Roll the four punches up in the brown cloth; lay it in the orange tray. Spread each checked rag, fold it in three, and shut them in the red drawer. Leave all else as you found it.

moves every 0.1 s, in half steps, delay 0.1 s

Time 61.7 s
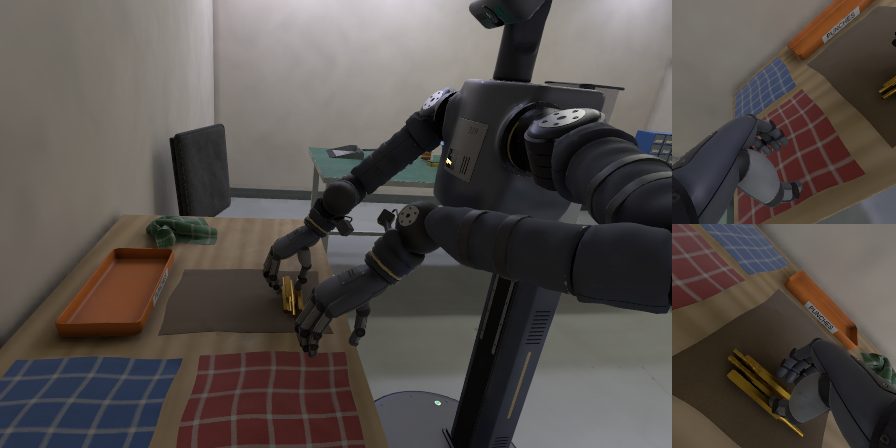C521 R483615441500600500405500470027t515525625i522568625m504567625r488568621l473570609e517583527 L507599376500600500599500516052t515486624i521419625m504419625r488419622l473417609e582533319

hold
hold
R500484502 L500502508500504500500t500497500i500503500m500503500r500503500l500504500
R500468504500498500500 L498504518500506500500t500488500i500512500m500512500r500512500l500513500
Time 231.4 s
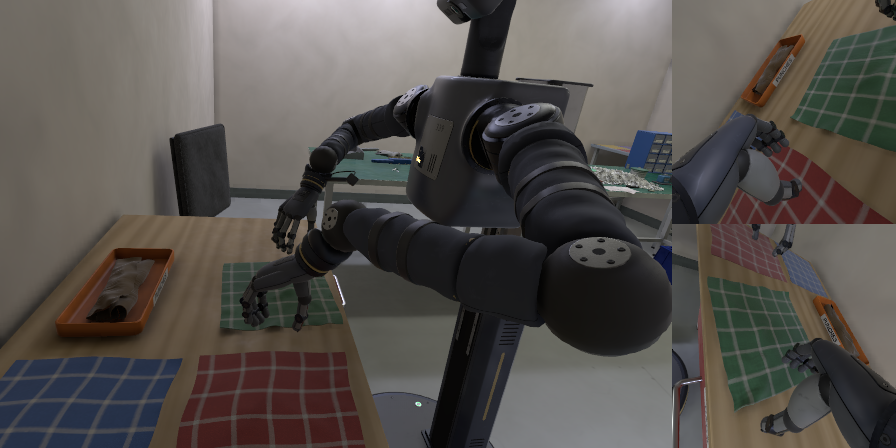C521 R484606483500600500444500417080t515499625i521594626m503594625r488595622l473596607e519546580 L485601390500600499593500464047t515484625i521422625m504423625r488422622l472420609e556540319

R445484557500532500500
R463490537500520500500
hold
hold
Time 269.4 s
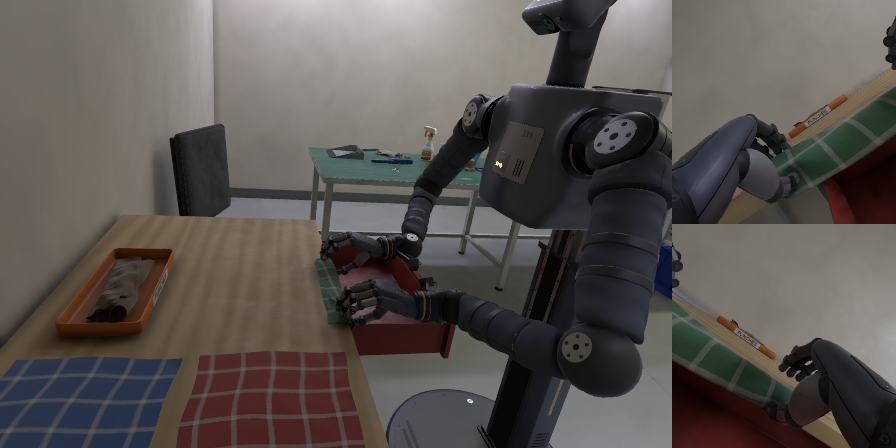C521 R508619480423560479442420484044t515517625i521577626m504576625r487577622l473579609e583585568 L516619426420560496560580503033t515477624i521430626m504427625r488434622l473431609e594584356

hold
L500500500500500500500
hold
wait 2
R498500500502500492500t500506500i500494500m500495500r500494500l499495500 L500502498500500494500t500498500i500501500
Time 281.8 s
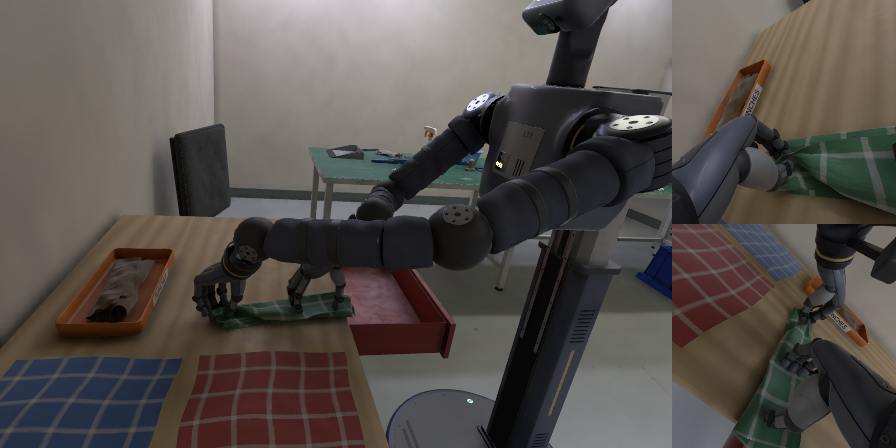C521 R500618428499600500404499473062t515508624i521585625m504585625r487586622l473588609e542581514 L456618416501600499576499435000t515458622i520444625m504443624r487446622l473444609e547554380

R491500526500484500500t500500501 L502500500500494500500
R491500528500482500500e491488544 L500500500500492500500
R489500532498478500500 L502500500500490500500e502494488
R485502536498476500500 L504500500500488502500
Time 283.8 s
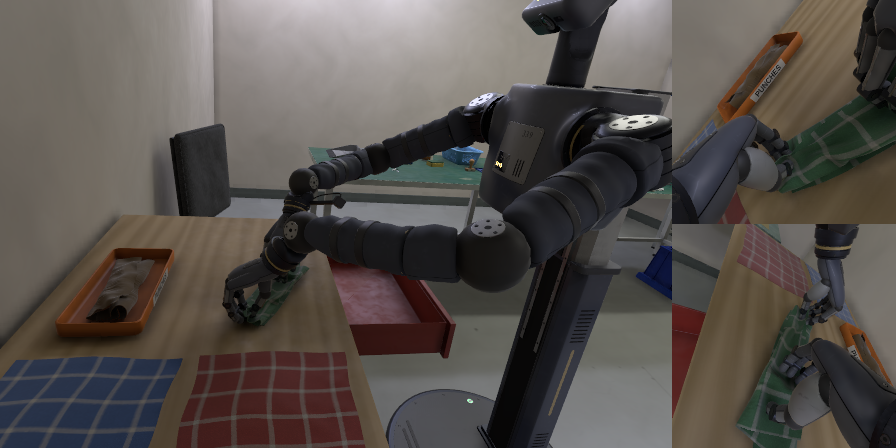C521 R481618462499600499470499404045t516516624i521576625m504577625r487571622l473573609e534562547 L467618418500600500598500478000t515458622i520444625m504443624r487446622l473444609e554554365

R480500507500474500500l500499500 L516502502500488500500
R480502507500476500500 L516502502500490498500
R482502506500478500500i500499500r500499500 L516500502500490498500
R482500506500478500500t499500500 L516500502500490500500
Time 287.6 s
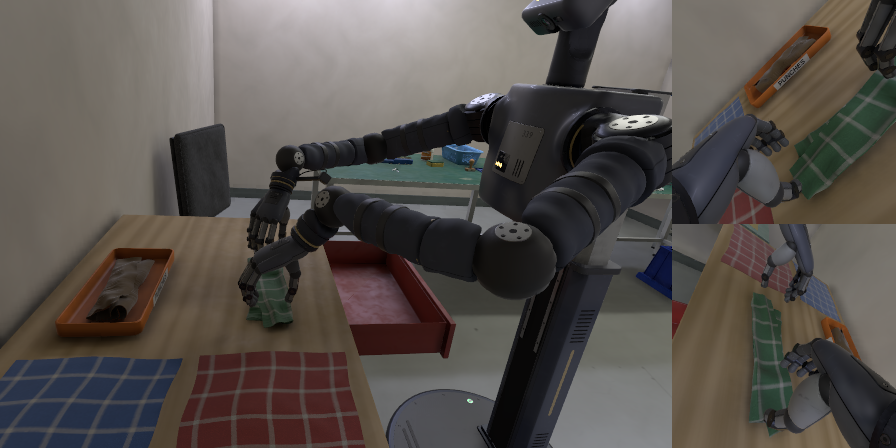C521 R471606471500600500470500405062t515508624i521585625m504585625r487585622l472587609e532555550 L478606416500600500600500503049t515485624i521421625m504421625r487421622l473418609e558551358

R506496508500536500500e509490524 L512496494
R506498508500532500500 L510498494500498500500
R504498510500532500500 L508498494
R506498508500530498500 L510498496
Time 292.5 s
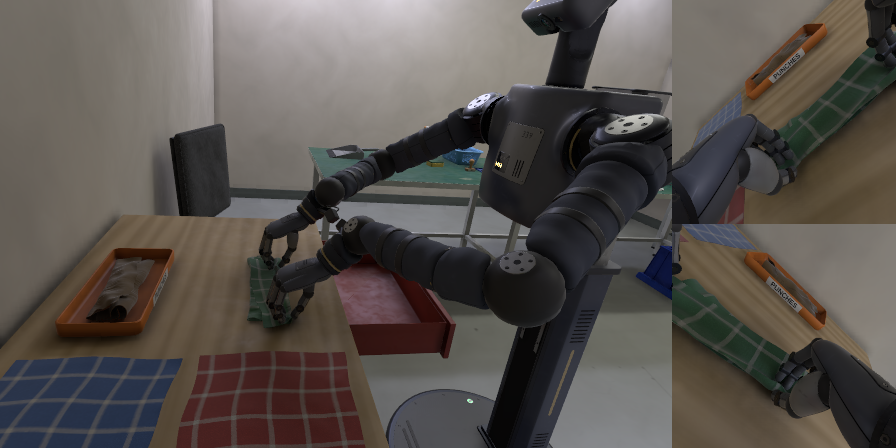C521 R472618471488599496405487471008t515534625i521560626m504555625r487553622l473558609e540567552 L485618420487599499599513509007t516467624i521444626m504444625r488444622l472443610e563561358

R498500498500500502500t500505500i500494500m500495500r500494500l500494500 Lt499495500i500506500m500505500r500505500l501506500
Rt500506500i500493500m500495500l500494500 Lt499495500i500506499m500505500r500505500l501506500
Rt500506500i500493499m500495500 Lt499494500i500506499m500506500r500505500
Rt500508499i500492498 Lt500492500
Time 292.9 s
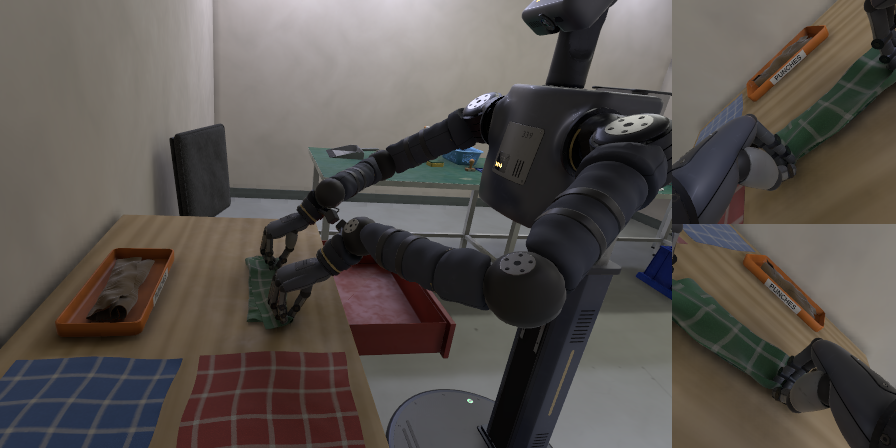C521 R472617471487599496405486471000t515538625i521554627m504550626r487547622l472551610e540567551 L485617420486599499599514508000t515464625i521450625m504449626r487450622l473450610e564561358

Ri500495498m500498499
Rt500510497i499494498m500496498 Lt500489497i500503499m500505498
Rt501516495i499491497m500495497 Lt501483494i500505498m501507497
Rt501519493i498488496m501493497 L500504498500498500500t501479492i499507497m501508496
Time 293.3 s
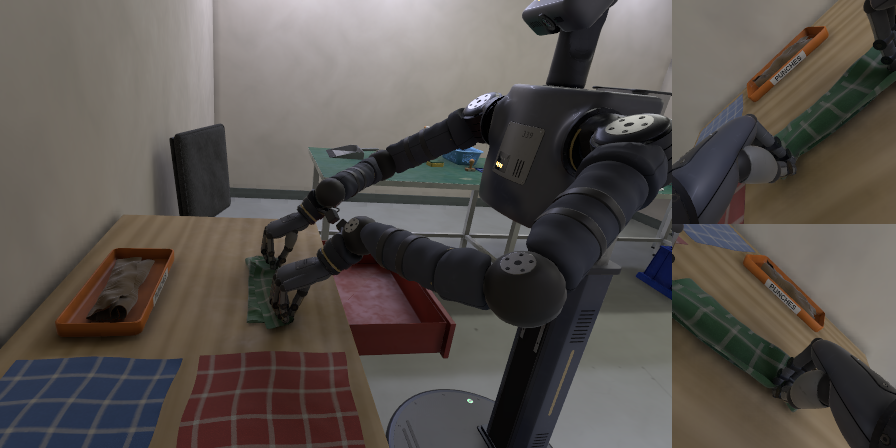C521 R472617471487599496405486471000t515539626i522552626m504549627r487547622l473549609e540567551 L485617420486599499599514508000t515462626i521454624m503450627r488453622l473451610e564561358

hold
L500504500500500500500
hold
hold
R498496502 L500500498t502483494i499508497m501506496r500499500l499499500
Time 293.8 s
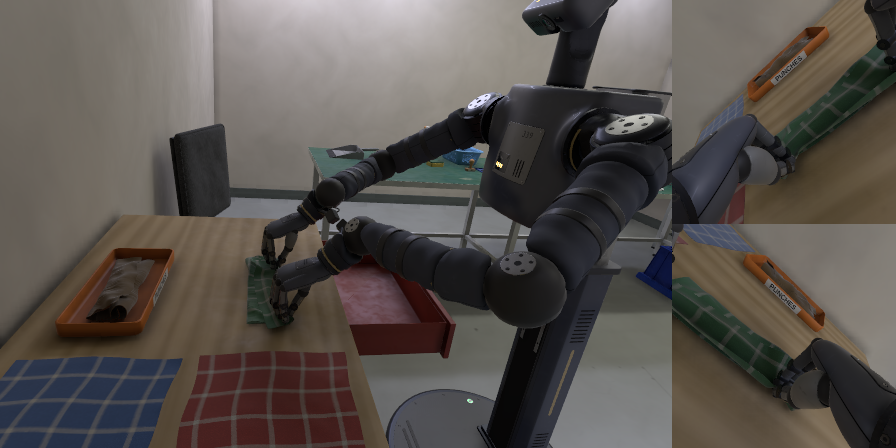C521 R472617471487599496405486471000t515539626i521551626m505549627r487547622l473549609e540567551 L485617420486599499599514509000t515460625i521452625m504450627r488453622l473451610e564561358

R498488502 L502494498t501495497i501495501m500496498r499491501l498492501
R498484500 L502490498t501515500i501481502m500481500r499481501l497478501
R498482498 L504486500t501522500i502473500m500470502r500473500l500471500
R494480498 L506484500500502500500t500524500i500476499m500478500l502478499
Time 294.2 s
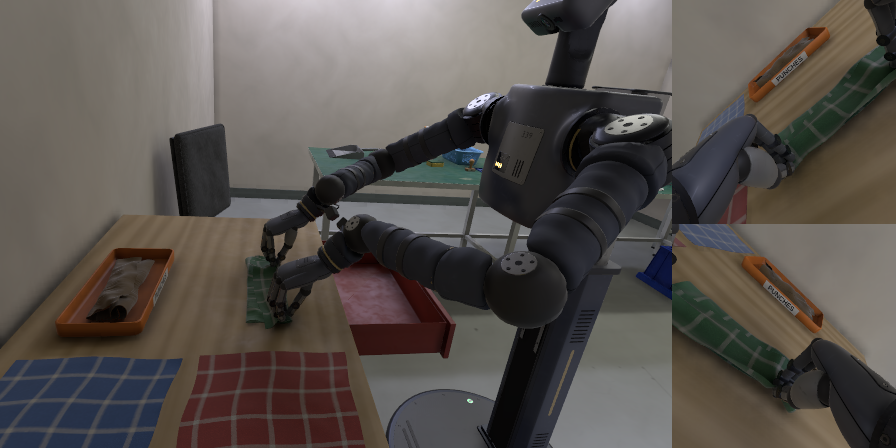C521 R472616471487599496405486471000t515539626i521552626m505549627r487547622l473549609e540567552 L485616420486599499599514509000t515460624i521447626m504446625r487444623l471443611e564561358

R492478498 L506480498500506500500m500488499r501489499
R488476498500500498500e486482498 L508478494500508500500r500495499l501496499e504480482
R484476498500500496500 L510478492500510500500
R482478498502500496500 L512480492500510500500r500498500
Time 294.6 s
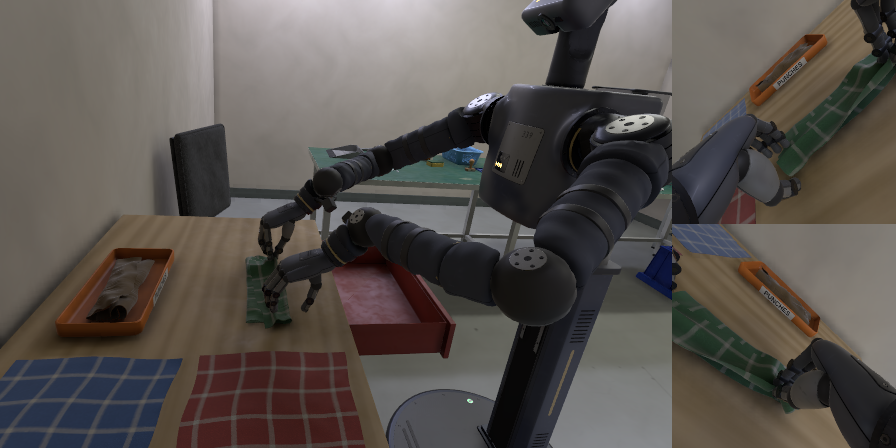C521 R469610471488599496405487471000t515539626i521552626m505549627r487547622l473549609e538564551 L487611420486599499599514504045t515483624i521423625m504423625r487424622l472421610e564558355

R484480498502500496500 L512482492500510500500
R482480500 L510486494500510500500
R480484499500500496500 L508490494500508500500
R476484497 L508492496500506500500
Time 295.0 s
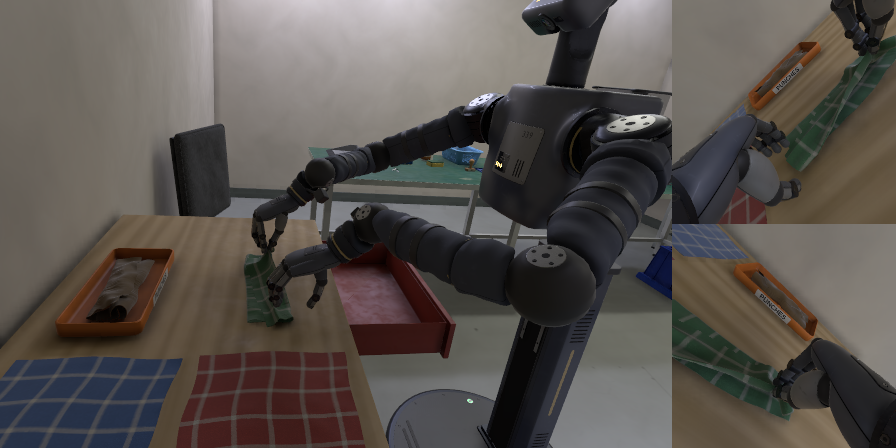C521 R466606470490599497405490471000t515539626i521552626m505549627r487547622l473549609e535561549 L489608418486599500599514497046t514484624i521423625m504423625r487422622l472420609e566555351

R474484497500500498500 L508494494500506500500
R474488497502500498500 L508496494500506500500
R474488499502500498500 L508496496500506500500
R484494500
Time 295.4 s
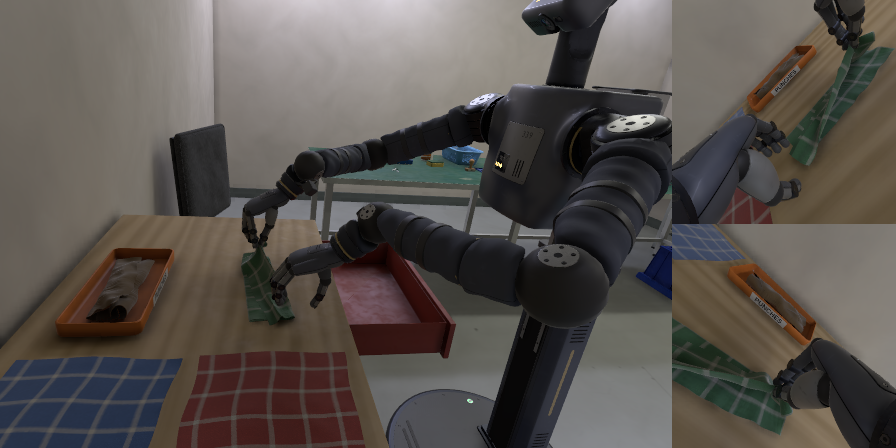C521 R460603470493600498405492471000t515539626i521552626m505549627r487547622l473549609e532559546 L491607417486599501599514492046t514484624i521423625m504423625r487422622l472420609e568554349

hold
hold
hold
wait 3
R506504508496498508500
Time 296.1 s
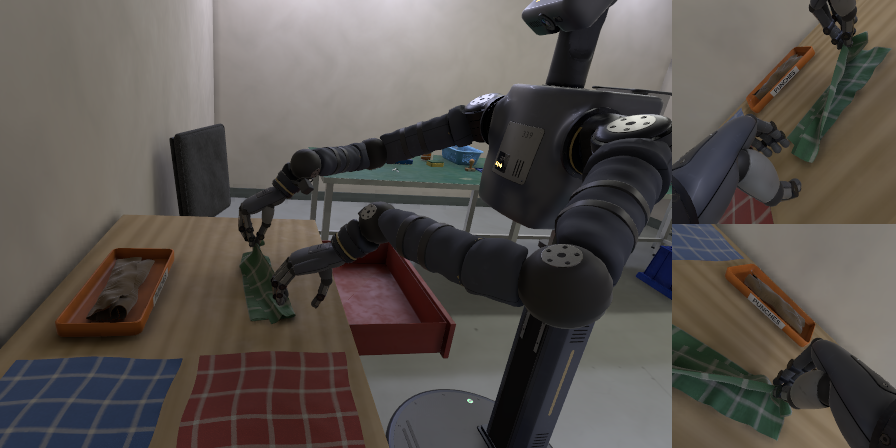C521 R459603470493600498405493471000t515539626i521552626m505549627r487547622l473549609e531558545 L491607417486599501599514491046t514484624i521423625m504423625r487422622l472420609e569553348

R514510516494496518500
R518514518493496522500 L502500500
R516514516493498522500
R514514514491498524500
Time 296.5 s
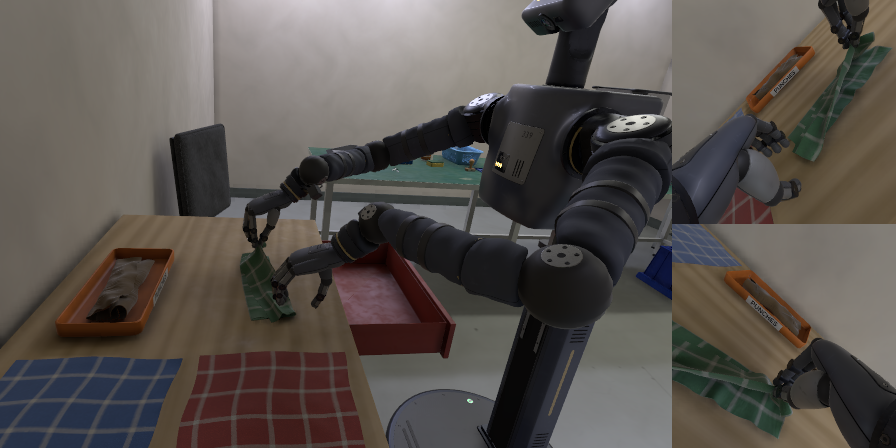C521 R461604472482598494407482469000t515539626i521551626m505549627r487547622l473549609e536561551 L491607417486599501599514491046t514484624i521423625m504423625r487422622l472420609e569553348

R514516512491496524500
R514520512491496524500e537524529
R516522512491496526500
R516524510491496526500
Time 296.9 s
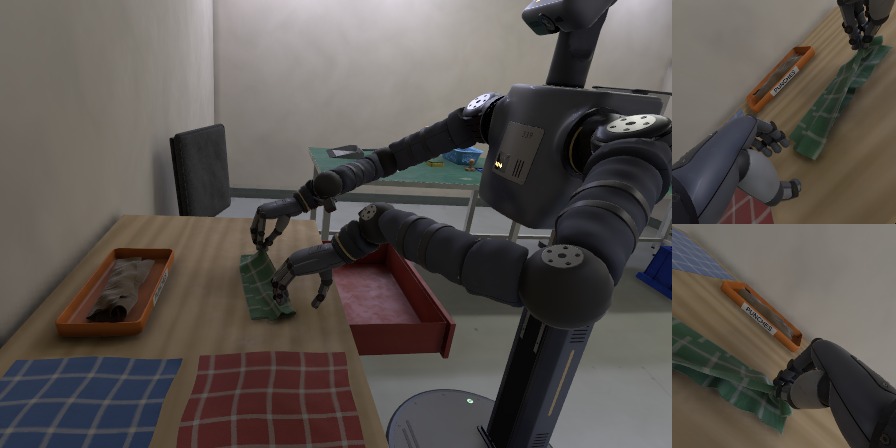C521 R463607475468594489411466469000t515539626i521551626m505549627r487547622l473549609e544567558 L491607417486599501599514491046t514484624i521423625m504423625r487422622l472420609e569553348

R512524510491496524500
R510520508491498520500
R508518506494500518500
R506514504494500516500
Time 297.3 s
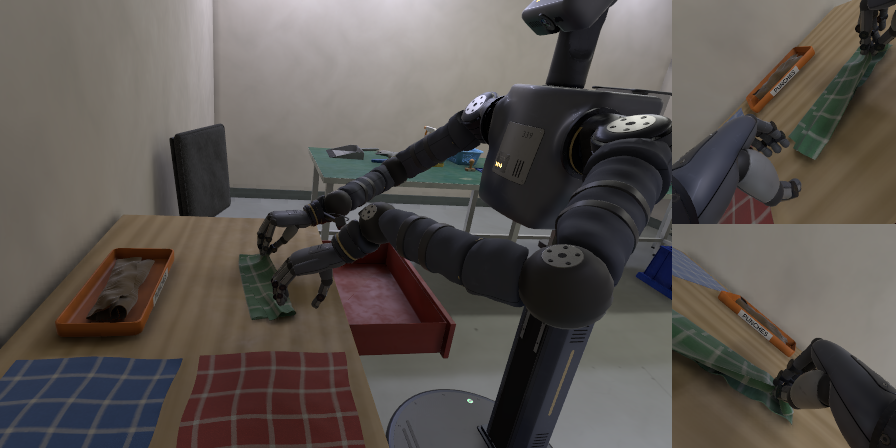C521 R465612477450585481421447470000t515539626i521551626m505549627r487547622l473549609e553574560 L491607417486599501599514491046t514484624i521423625m504423625r487422622l472420609e569553348

R504512504494500514500
R504510502496500512500
R504510502498500510500
R502506502
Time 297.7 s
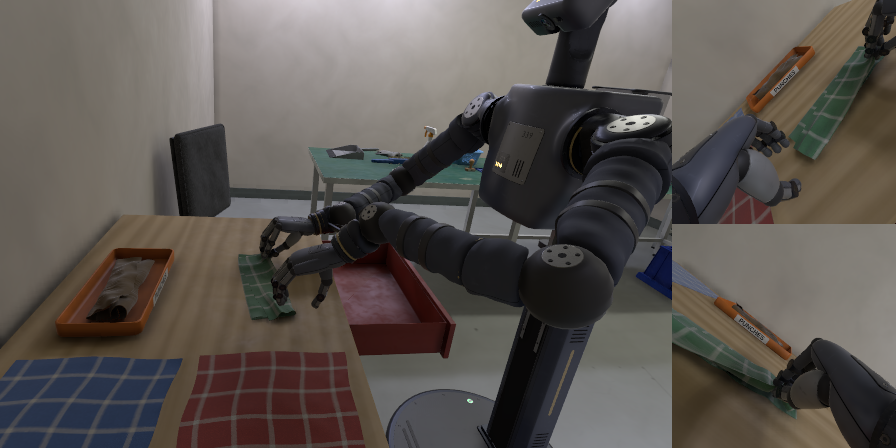C521 R466615478442578477427438472000t515539626i521551626m505549627r487547622l473549609e560581559 L491607417486599501599514491046t514484624i521423625m504423625r487422622l472420609e569553348

R500502500
hold
hold
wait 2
R496500498t502518493i500490496m500495496r500501500 Lt501504500i500495500m500495500r500495500l500495500
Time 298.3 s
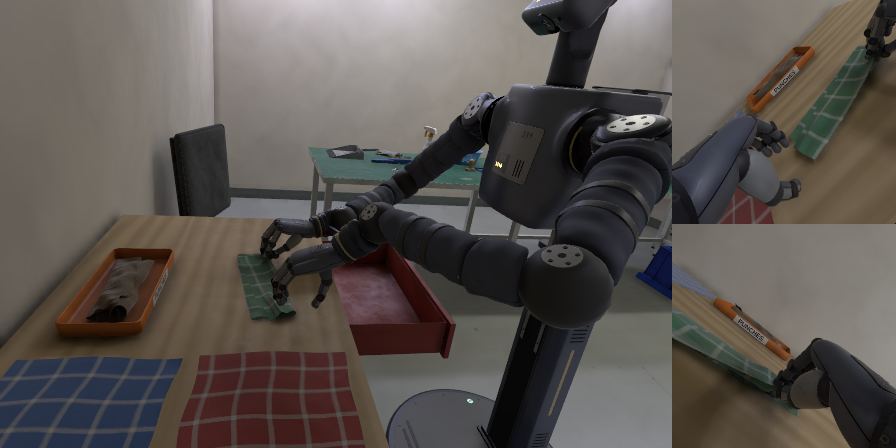C521 R466616478440577477428436472000t515539626i521551626m505549627r487547622l473549609e562582558 L491607417486599501599514491046t514484624i521423625m504423625r487422622l472420609e569553348

R492498498t501506497i500501500m499505499r499511502l498508502 Lt501505500i500494500m500494500
R494498498t500485500i500520502m499524502r498523502l497522502
R496498498t500474500i500529500m500529500r500531501l499530501 Lr500498500
R498496498t500470500i500528499r500526498l502528498 Lt500501500
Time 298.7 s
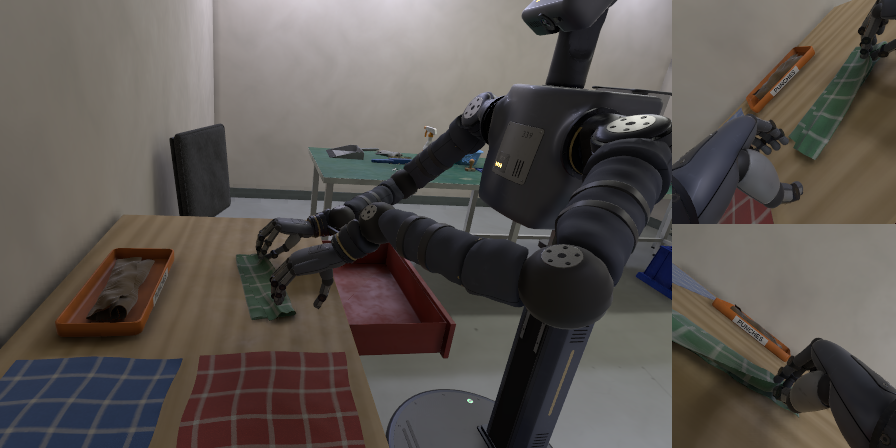C521 R465615477440577477429436472012t515535625i521561627m503562627r486562624l470563612e561582558 L491607417486599501599514491056t515488624i522418625m504418625r487417622l472415609e569553348

R498496500t500481499i500516498m501512498r502515498
R500500502t500484499m500507499r501507498
R502502502t500485499
R512500504t500485499
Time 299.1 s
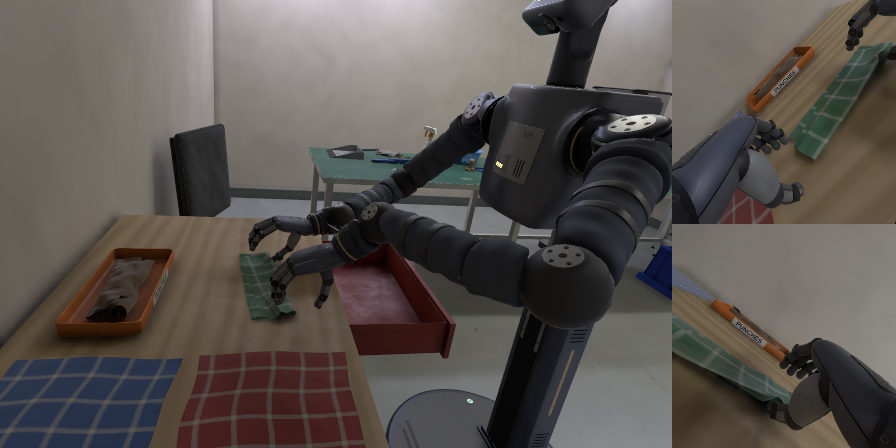C521 R464614477440576477429436472050t515517624i521583626m504581626r488583622l473585609e560582558 L491607417486599501599514491057t515489624i522417625m504417625r487417622l472415609e569553348

R526500511t500486500
R538498515t499488500e521492527
R540498517t499490500e521490531
R530494513500498498500t499491500
